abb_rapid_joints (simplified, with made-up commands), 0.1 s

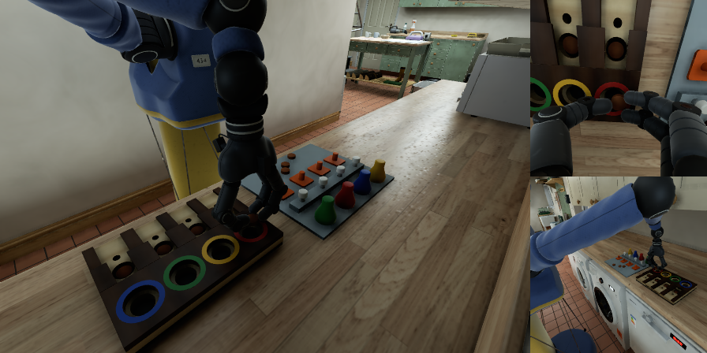R joints 123 42 -129 104 -67 16 54, 788 -320 964, 6 1 -100, -5 100 1, 14, tips 0 -21 159, 15 17 160, -15 15 160. Torso joints 630. Camera 1089 -552 1310, -63 55 -54, 65 76 1
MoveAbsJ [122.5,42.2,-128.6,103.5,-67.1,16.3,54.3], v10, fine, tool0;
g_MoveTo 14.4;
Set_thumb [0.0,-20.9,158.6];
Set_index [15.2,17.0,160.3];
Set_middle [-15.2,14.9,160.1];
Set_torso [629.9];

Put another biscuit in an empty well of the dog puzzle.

MoveAbsJ [121.9,42.7,-129.0,103.0,-66.8,15.3,53.6], v150, fine, tool0;
g_MoveTo 0.1;
Set_thumb [0.0,-12.4,154.2];
Set_index [15.2,9.9,157.0];
Set_middle [-15.2,8.7,156.9];
Set_torso [630.9];
